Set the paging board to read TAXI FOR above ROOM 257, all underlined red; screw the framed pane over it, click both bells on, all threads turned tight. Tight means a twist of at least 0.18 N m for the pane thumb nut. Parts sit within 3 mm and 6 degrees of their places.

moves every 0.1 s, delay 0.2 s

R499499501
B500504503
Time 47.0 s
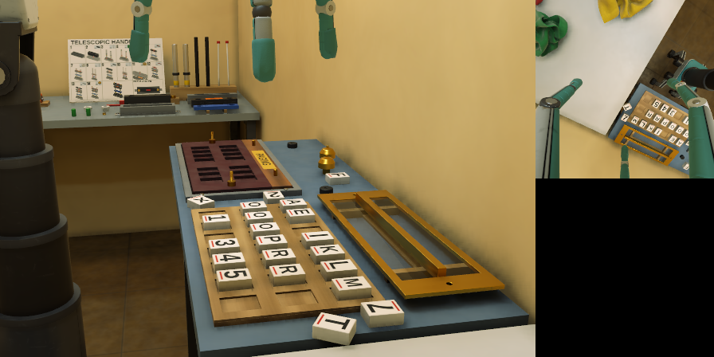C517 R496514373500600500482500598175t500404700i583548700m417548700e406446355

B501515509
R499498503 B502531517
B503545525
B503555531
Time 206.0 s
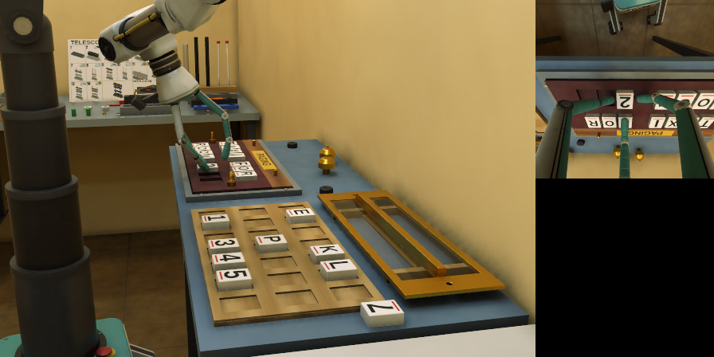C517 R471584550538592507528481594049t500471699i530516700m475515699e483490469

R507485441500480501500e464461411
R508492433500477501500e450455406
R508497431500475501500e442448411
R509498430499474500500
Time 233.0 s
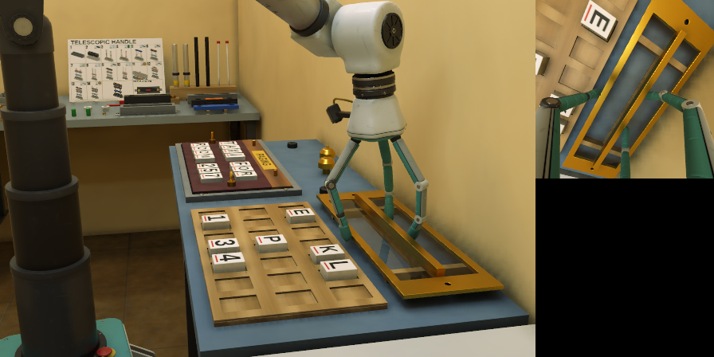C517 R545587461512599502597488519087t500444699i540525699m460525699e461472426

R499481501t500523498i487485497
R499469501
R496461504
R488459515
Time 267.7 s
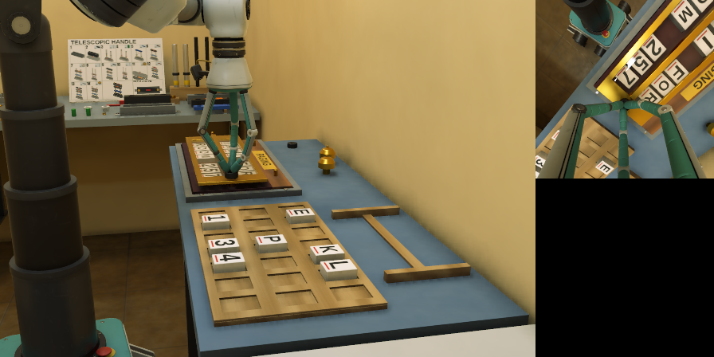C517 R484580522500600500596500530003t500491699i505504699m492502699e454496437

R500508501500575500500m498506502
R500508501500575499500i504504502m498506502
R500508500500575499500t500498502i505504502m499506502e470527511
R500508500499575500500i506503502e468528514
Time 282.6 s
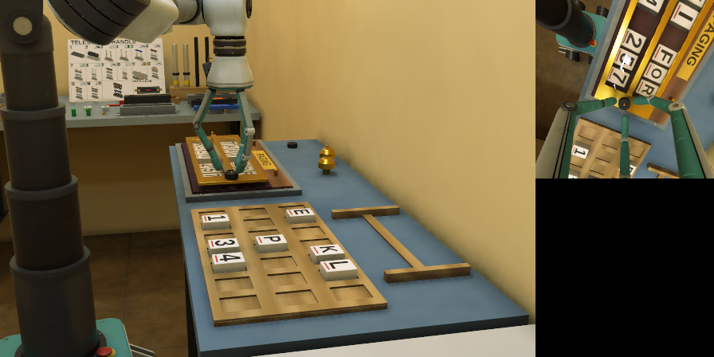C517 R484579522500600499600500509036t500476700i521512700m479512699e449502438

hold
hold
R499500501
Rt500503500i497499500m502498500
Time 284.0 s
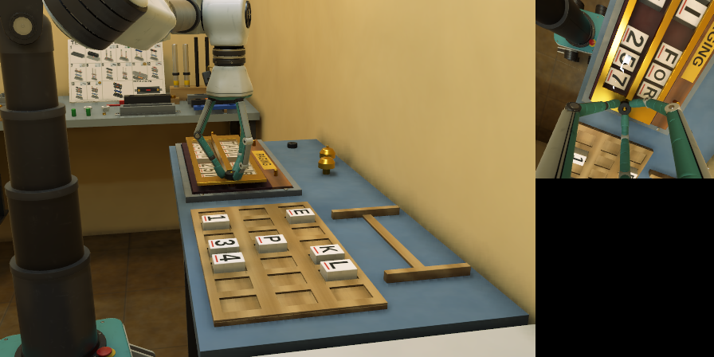C517 R483583522500600499600500508020t500484698i513508698m485509699e448503439

R499499501500540499500
R499499501500544499500
R499499501500546500500e484512504
R499498501500543500500t500510497i488494496m512490495
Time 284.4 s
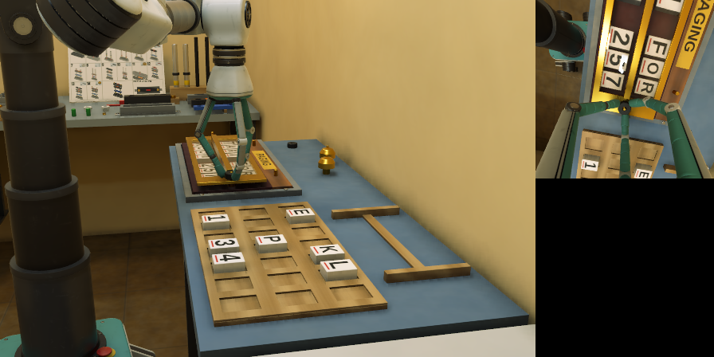C517 R484583522500600500598500482019t500484698i514507698m485509699e446506440

R498498500500531500500t500503499i496498499m504497499
Rt500499500i501500500m499500500
Ri501500500m499500500
R499499501t500498500i501501500m498500500
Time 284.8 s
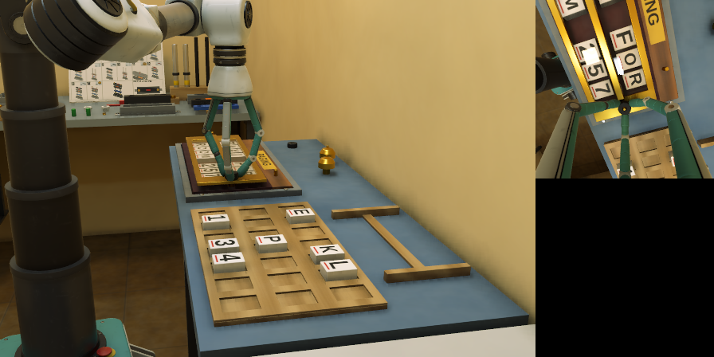C517 R484583522500600500579500438020t500484698i514508699m485510699e441510442

R499499501t500498500
Ri500501499
hold
R499499501500497500500
R499499501500478500500
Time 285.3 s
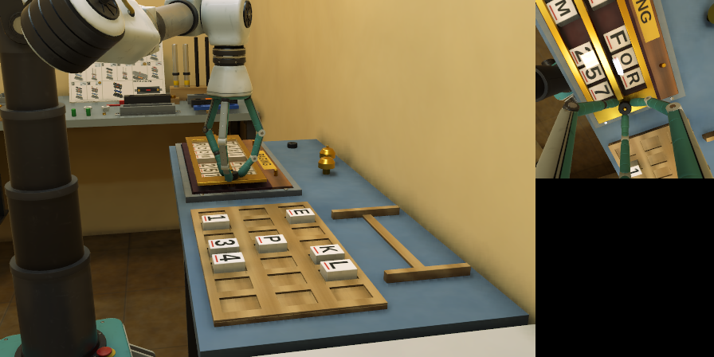C517 R483583522500600500576500435026t500481699i516509699m483511699e440511442

R499499500500457500500
R499499500500440500500
R499499500500437500500t500499500i502501501
R499499501500454500500m499500500
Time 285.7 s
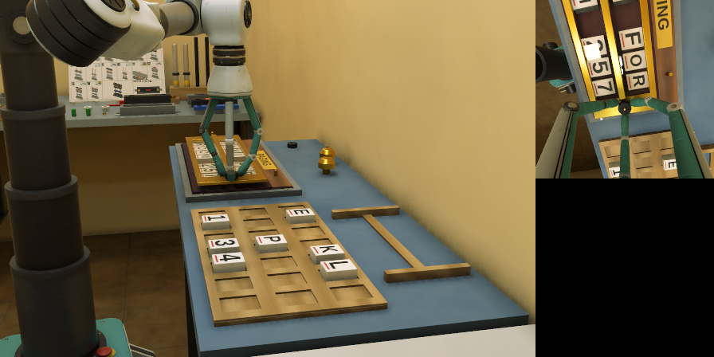C517 R484583522500600500591500459026t500481699i516509698m482511699e442508441

R498499500500475500500t500498501i502501501
R498499501
Rt500501500i498499500m502499500
Rt500505500i496498500m504498500
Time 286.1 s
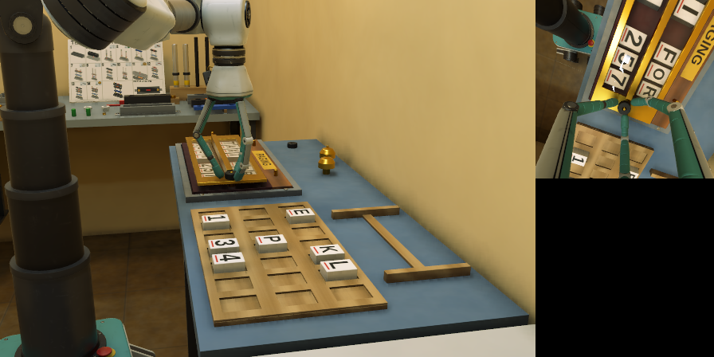C517 R484583522500600500600500507028t500479699i517510699m482511699e448503439

Rm504498500
Rt500500501i499500500m501499500
Rt500507497i490494496m511494496
Rt500515494i480488492m521488492
R499499501500502500500t500520492i475485489m527484488
R499499501500511500500i476486489
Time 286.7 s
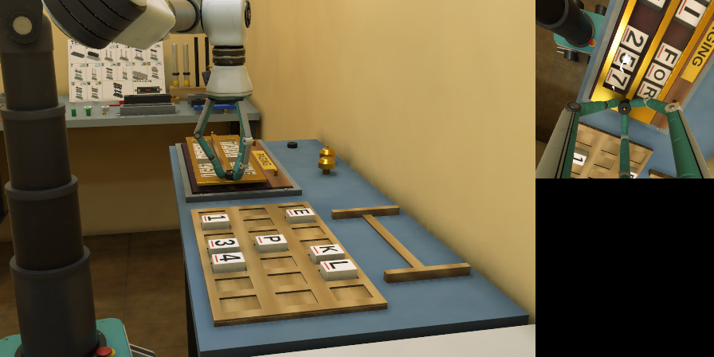C517 R484583522500600500600500508021t500483699i514508699m485509699e448503439

R499498500500521500500
R499498500500528500500
R498498501500531500500i475488489m524483488
R498498501500532500500t500512496i482493493m515487493e490508502
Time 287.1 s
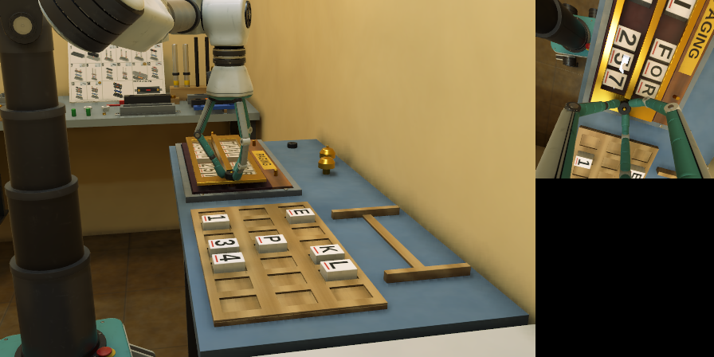C517 R484583522500600500600500494019t500484698i514506698m487510699e447504439

R498498501500531500500
R498499501500523499500t500513496i481492493m516485493
Rt500515495i478491491m519483491
Rt500516494i477490490m521483490
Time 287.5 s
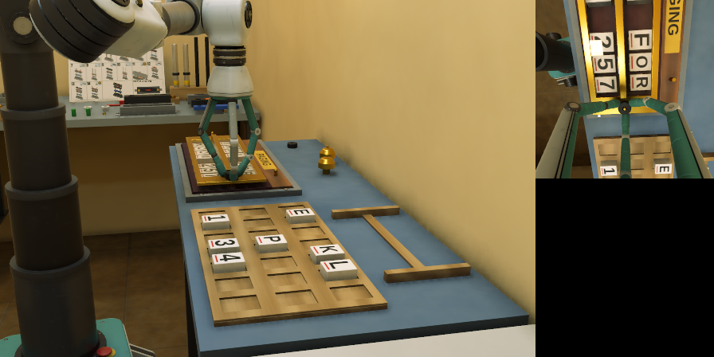C517 R484583522500600500591500459019t500484698i514507699m486510699e444507441

Rt500518493i474488488m523481488
R499498501
Ri474489489m523480488
R499498501500504500500
R499498501500512500500
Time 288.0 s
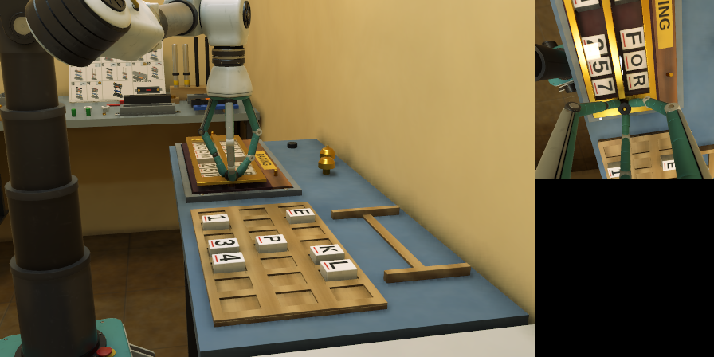C517 R484583522500600500588499453019t500484698i514507698m487510699e442508441

R498498501500514500500
R498498501500511500500
Ri474490489m522479488
hold
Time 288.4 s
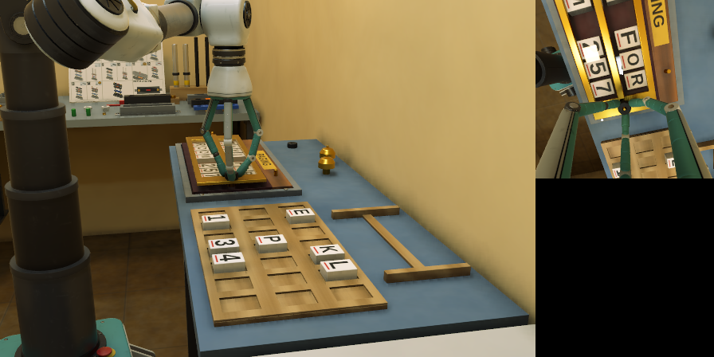C517 R484583522500600500583500445019t500484698i513507698m487510699e441509442

hold
Rt500513496i480492493m517484492
Rt500504499i493497498m506494498
Rt500499500i501500500m499500500
Rt500499500i501501500m499500500
Rt500498500i501501500m499500500
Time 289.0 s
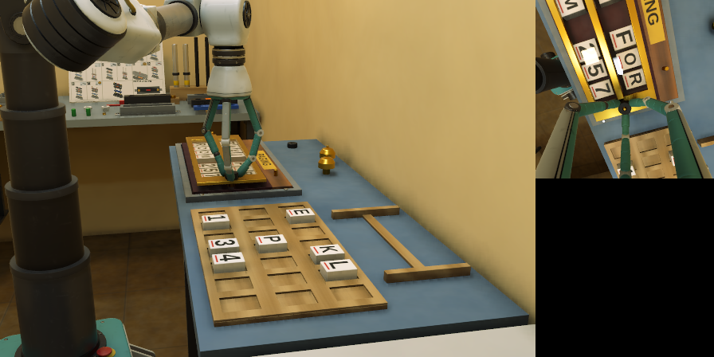C517 R484583522500600500581500441021t500483698i515508699m485511699e441510442

hold
R499499501500497500500i500500499
R499499501500480500500t500501499m500499499
R499499501500461500500
R499499500500446500500t500501500m500499499
R500499500500444500500
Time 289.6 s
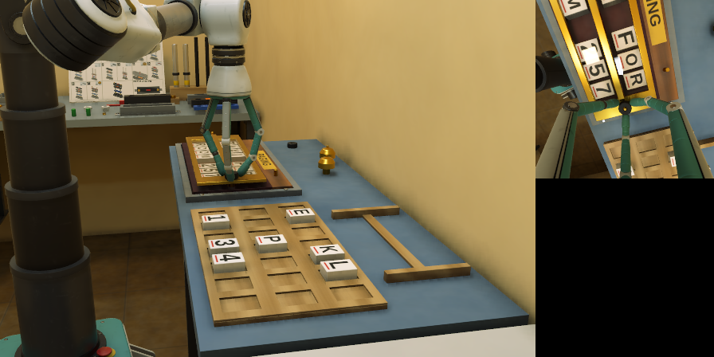C517 R483583522500600500584500446025t500482698i516509698m484512699e441509442

R500499500500459500500
hold
Rm501500500
R499499500500498500500t500497501i500501501m500499501
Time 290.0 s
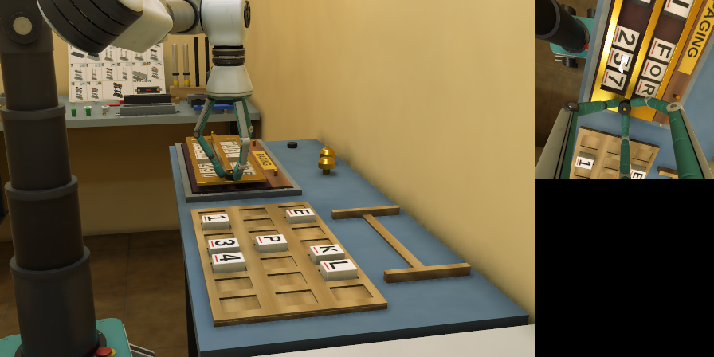C517 R484583522500600500600500502024t500482698i516509698m483511698e447504439

Ri498500501m502498501
Rt500497501i498499501
Rt500504500i496498499m505497499
R498499501t500513496i486492494m515491494
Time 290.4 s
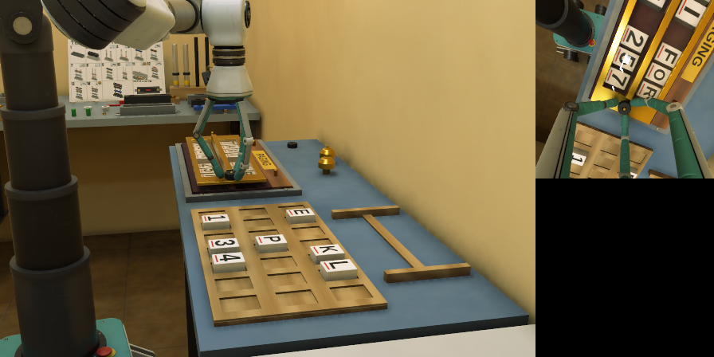C517 R484583522500600500600500509026t500480699i516509699m484510699e448503439

Rt500520493i477486489m524486489
R498499501500502500500t500520493i475486489m526485488
R498498501500511500500t500518493i476486489m525484488e499499498
R499498501500521500500
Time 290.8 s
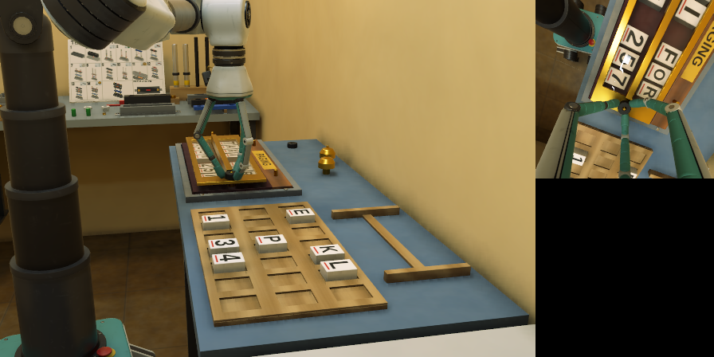C517 R484583522500600500600500509019t500483698i513508698m486509699e448503439

R499498501500528500500
R499498501500532500500t500517494
R498498501500533500500t500511497i483493494m515487493
R498498501500531500500i482494494
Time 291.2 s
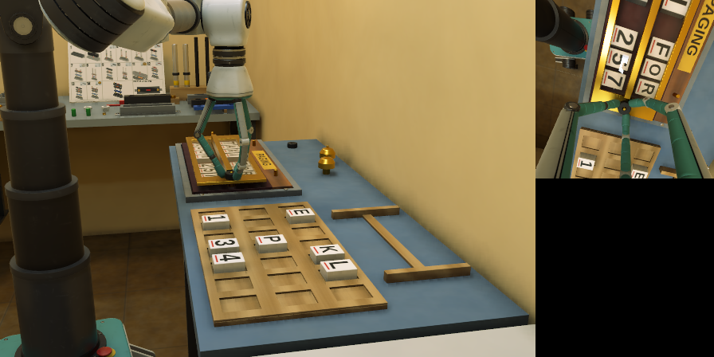C517 R484583522500600500599500490019t500484698i514507698m487510698e447504439

R498498501500522500500t500513496i479493492m517483492
Rt500515495i475492490m519481490
Rt500517494i473491489m521479489
Ri472491489m521478489
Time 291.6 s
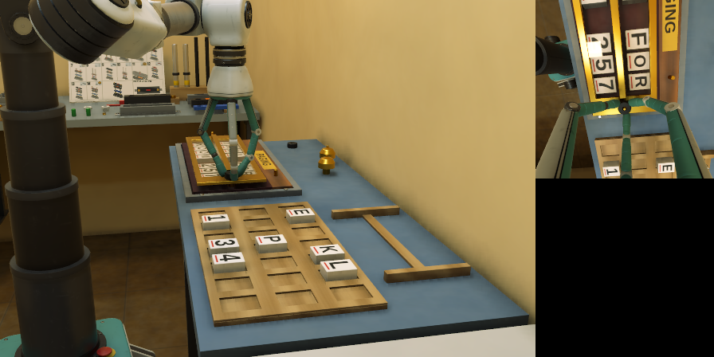C517 R484583522500600500590500456019t500484698i514506698m488511698e443508441

Ri472492489
hold
R498498501500505500500m520477489
R498498501500512500500
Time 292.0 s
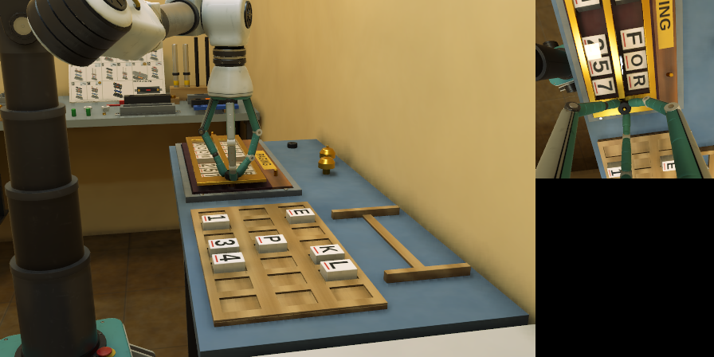C517 R484583522500600500588500453019t500484698i514506698m488511698e443508441

R498498501500515500500i472493488
hold
Ri472494489m520476488
hold
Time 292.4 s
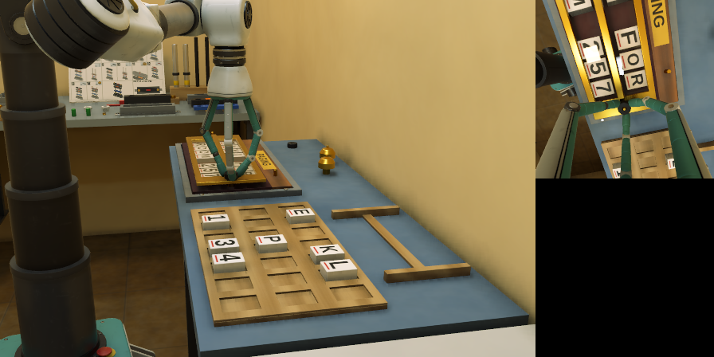C517 R483583522500600500583500445019t500484698i513506698m488511698e441509441

hold
Rt500513496i480494493m517485492
Rt500504499i493499498m505494498
Rt500499500i500501500m499500500
Rt500499500i501501500m499500500
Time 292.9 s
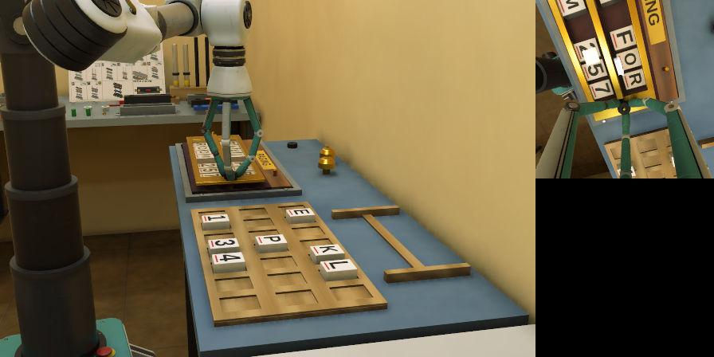C517 R483583522500600500581500442020t500483698i514506698m487511699e441510442

Rt500499500i501501500m499500500
hold
R499499501500497500500
R499499501500481500500
R499499501500461500500
R499499500500447499500m500499499
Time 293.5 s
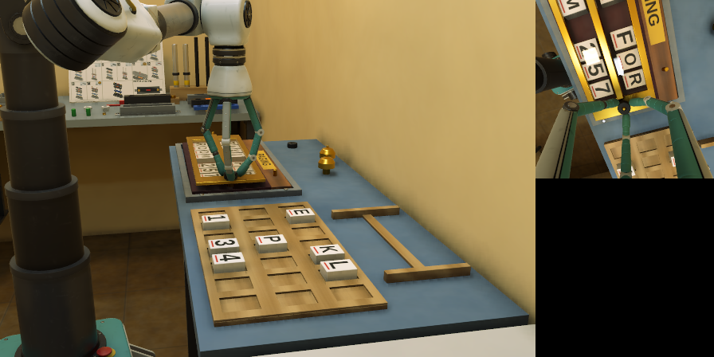C517 R483583522500600500582500443024t500481698i515507698m485512699e441510442

R499499500500444499500
R499499500500459500500
Rt500501499m501500500e510488495
R499499500500492500500
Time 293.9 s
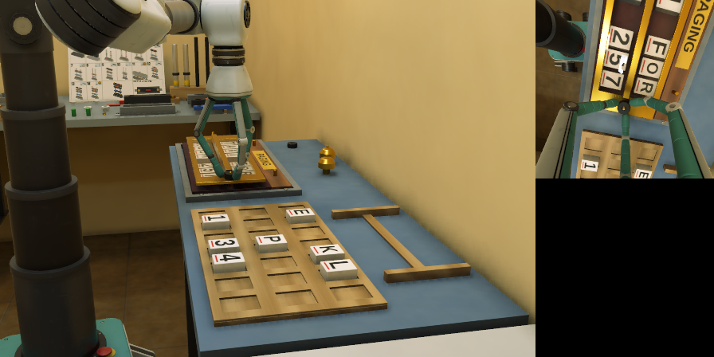C517 R484583522500600500600500496024t500481698i516508698m485511698e446505439

Rt500497501i499501501m499498501
Rt500496502i498500501m501497501
Ri500501501m498499501
Rt500509498i489494496m510494497
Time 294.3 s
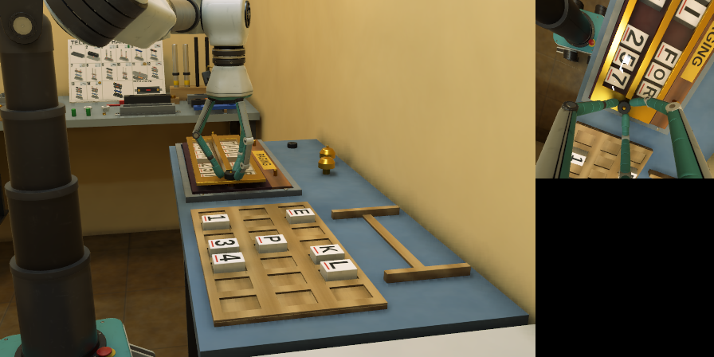C517 R484583522500600500600500509025t500479698i516508699m484510699e449502438

Rt500519494i478488490m522487491
Rt500523491i470484486m529483486
R498499501500502500500t500517494i476487489m523486489
R499498501500511500500
R499498501500521500500
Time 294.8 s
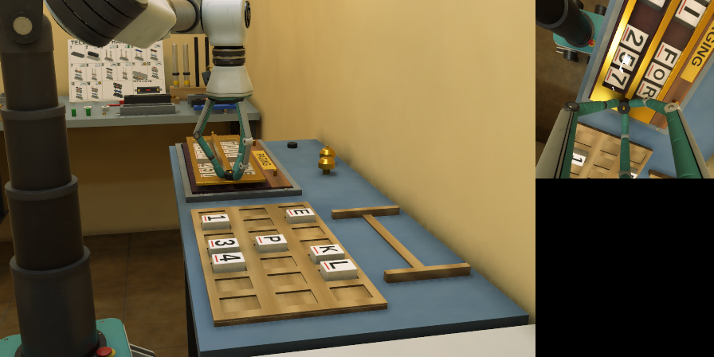C517 R484583522500600500600500509019t500482698i513507698m487509699e449502438

R499498501500529500500m522484489
R499498501500532500500t500517494i473488489m522483489
R499498501500533500500t500520493i469488487m523479488
R499498501500531500500i468491487
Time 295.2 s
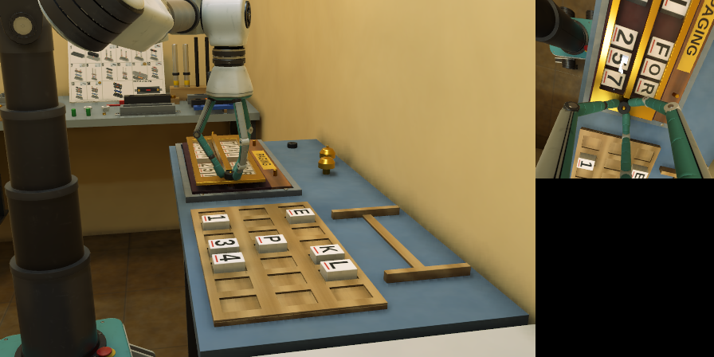C517 R484583522500600500599500490019t500483698i515505698m489510698e447504439

R499498501499522500500i467492486m520476488
Ri466493486m518474488
Ri465494486
R499498501500502499500i465495486m518472488
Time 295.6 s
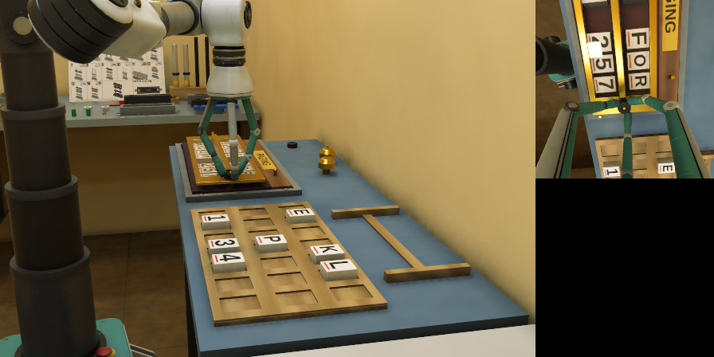C517 R483583522500600500590500457019t500483698i516503698m491512698e443508441

hold
Ri469498488m520471487
hold
R497499499500504500500i470499488m520469486
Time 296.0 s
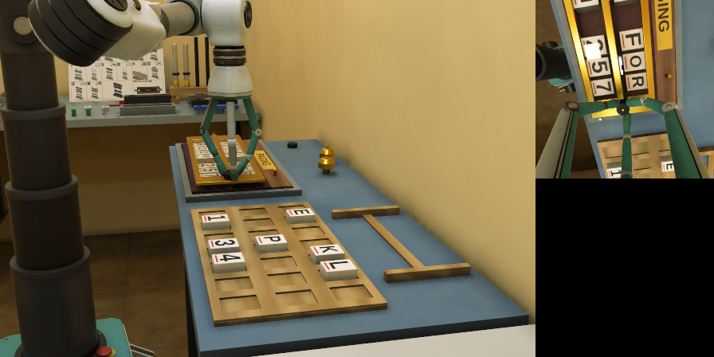C517 R484583523500600500588500453018t500483698i512502698m488512699e443508441

R497499499500512501500
R497499499500514501500i469500488m519468486
R497499499500511501500i473494488m519468485
Ri475491489m518467485
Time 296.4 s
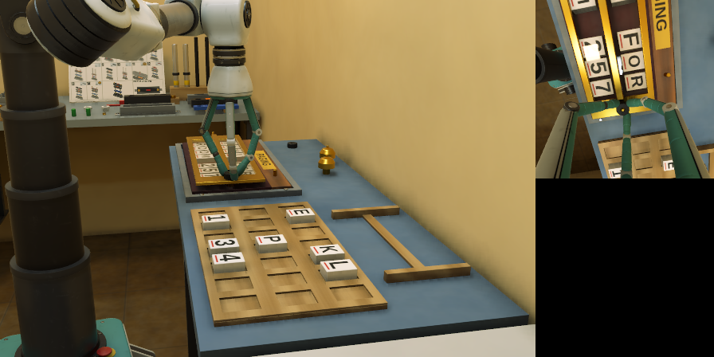C517 R484583523501600500586500449017t500482698i509507698m488512699e442509441

R496499500
Ri476492490m517466486
hold
Rt500516495i482494493m517478490
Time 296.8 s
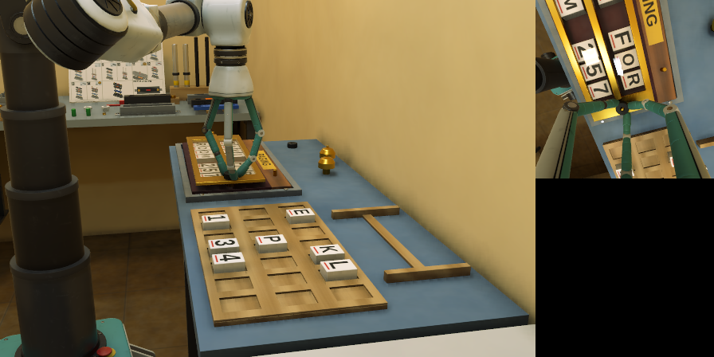C517 R484583522500600500581500442017t500482698i508508697m489511698e441509442

Rt500505498i494498498m505491497
Rt500499500i500501500m499500500
Rt500499500i500501500m498500500
R497499501499497500500t500499500i500501500
R498499501499480500500t500499500
R498499501500461500500i498500499
R499499500500447500500t500501500i498499499
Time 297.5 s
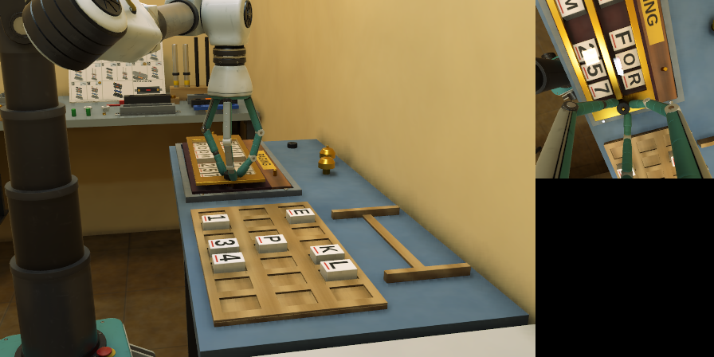C517 R484583522500600500581500442023t500480698i512509698m487514699e441510442

R499499500500444500500t500503500e521476488
R499499500500459500500
R498499500i499497499
R498499500500492500500t500503499i499496499
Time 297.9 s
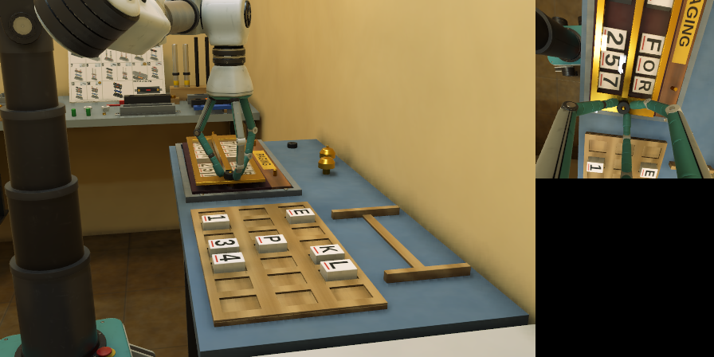C517 R484583522500600500599500489023t500480698i511511698m487512698e447504440

Ri498496499
Rt500503499i498496499
Ri497496499
Rt500503500i497495499
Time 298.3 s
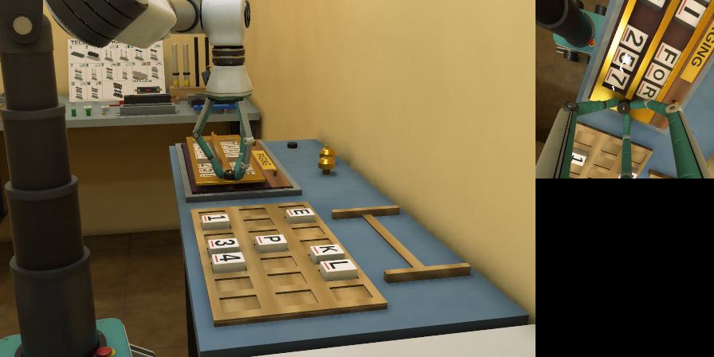C517 R483583522500600500600500509022t500481698i512510698m487512698e449502439

R498499500
Rt500504499i495493498m505492498
Rt500510497i488490495m512488495
R498499500t500514495i483487493m517486493
Rt500516494i480487491m519487491
R497499500500506500500t500518494i478485490m522485490
R498499500500516500500t500519493i477484489m523484489
R498499500500525500500t500518494
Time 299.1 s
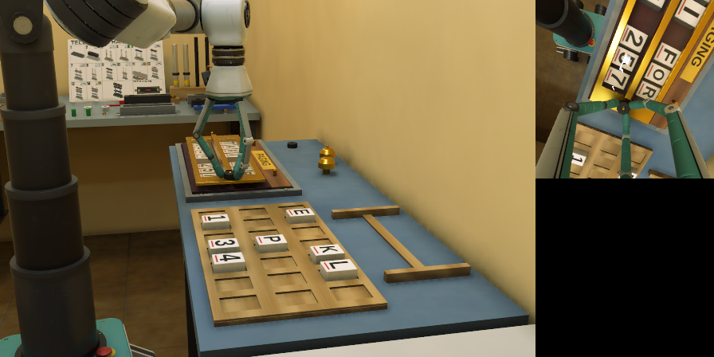C517 R483583522500600500600500508019t500482698i510509698m488511698e449502439

R498499500500531500500
R498499500500533500500i475487489m520483490
R498499501500533500500
R498499501500528500500i472490488m516480491
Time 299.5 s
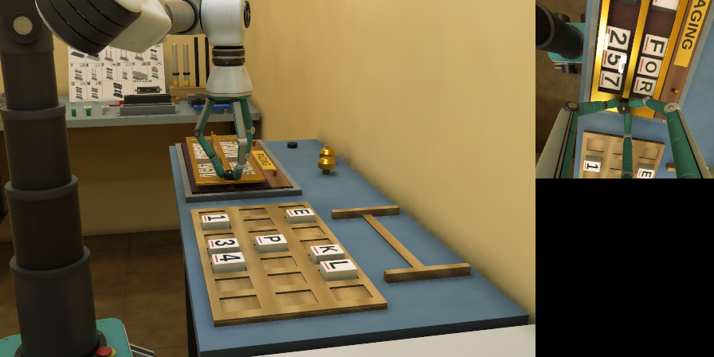C517 R484583522500600500598500481018t500482698i513506698m492513697e446504439

Ri471492488m514479491
Ri470494488m513477492
Ri472496489m513476491
hold
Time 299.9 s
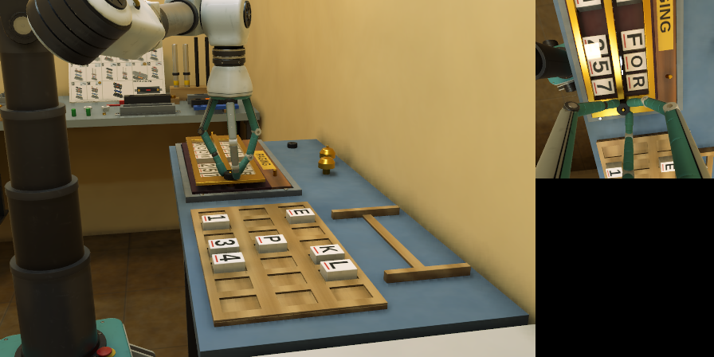C517 R484583523500600500589500454017t500483698i512503698m493514697e443508441

Ri472495489m513474490
R496499499500502500500
R496499499500508500500
R496499499499514501500i475492490m513473491
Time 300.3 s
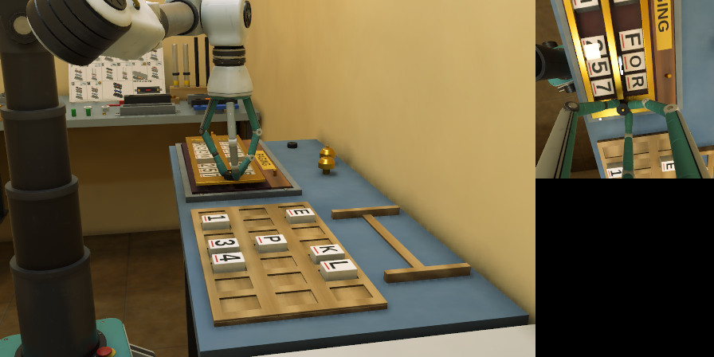C517 R484583523501600500588500453017t500483698i509507697m492514698e443508441

R496499499499513501500
Rt501518494m511472491
R496499500500504500500
Ri474494489m509471490
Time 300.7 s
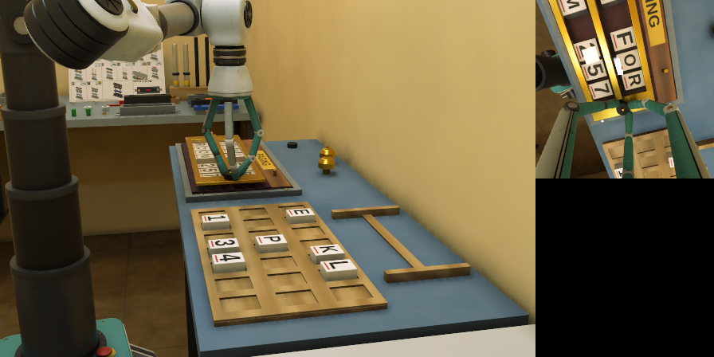C517 R484583522500600500582500443016t500483698i510507698m494514698e441509442

Rt501518493m509470490
hold
Rt500509497i486497495m507488496
Rt500500501i500500501m500501500
Rt500499500i501500500m499500500
Rt500498500i500501500m497500500
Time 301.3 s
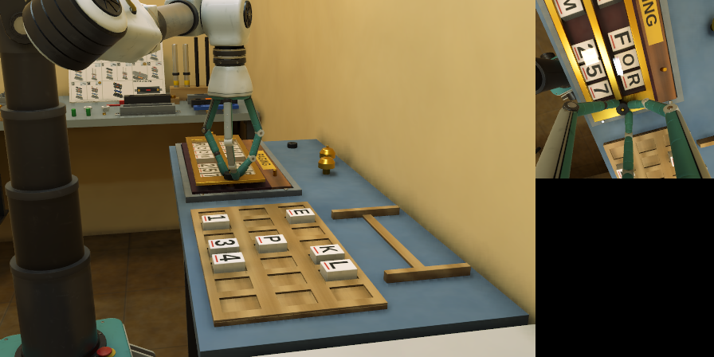C517 R484583522500600500581500441017t500482697i510507698m494514697e441510442

Rt500498500i500501499m497499500
Rt500498500m497499500
Rt500499500
Rt500502500m498498500
